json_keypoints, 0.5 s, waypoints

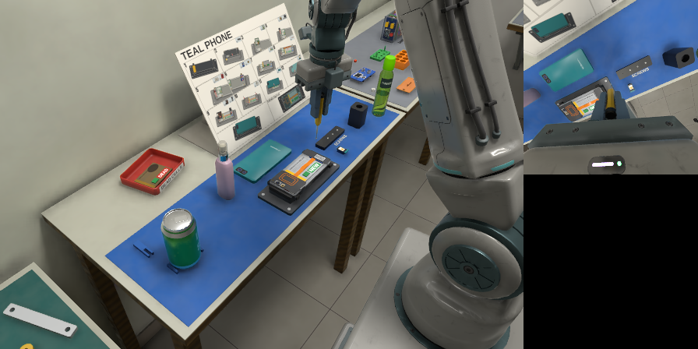R 436 -285 862, 0 1 -100, -46 -89 -1, 14. Base. Camera 120 431 1359, 41 -62 -67, -84 -55 0
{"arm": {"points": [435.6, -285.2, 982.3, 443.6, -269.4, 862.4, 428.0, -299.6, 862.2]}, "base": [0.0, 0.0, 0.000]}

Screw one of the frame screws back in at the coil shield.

{"arm": {"points": [440.2, -231.0, 999.7, 435.5, -221.1, 879.8, 443.4, -239.4, 879.6]}, "base": [0.1, 0.0, 0.000]}
